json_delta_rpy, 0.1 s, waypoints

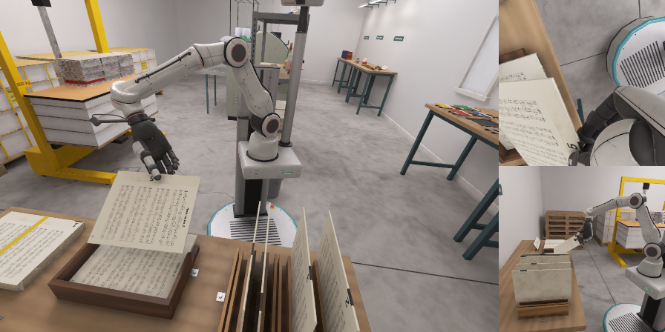R 465 -424 206, 86 43 -29, -37 11 -92, 0, tips 22 58 176, 29 77 178, 6 76 177, -17 70 171, -39 76 155. Camera 1087 -243 616, -85 15 -51, 14 99 5

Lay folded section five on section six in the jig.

{"arm": {"position": {"x": 14.8, "y": -5.8, "z": -23.3}, "rotation": {"roll": -0.2, "pitch": 0.2, "yaw": -0.4}, "thumb": {"thumb_x": 1.0, "thumb_y": 29.0, "thumb_z": -13.0}, "index": {"index_x": -0.9, "index_y": -19.5, "index_z": -8.1}, "middle": {"middle_x": -0.7, "middle_y": -6.5, "middle_z": -3.3}, "ring": {"ring_x": 0.0, "ring_y": -0.7, "ring_z": 0.2}, "little": {"little_x": 0.1, "little_y": 0.8, "little_z": 0.0}}}
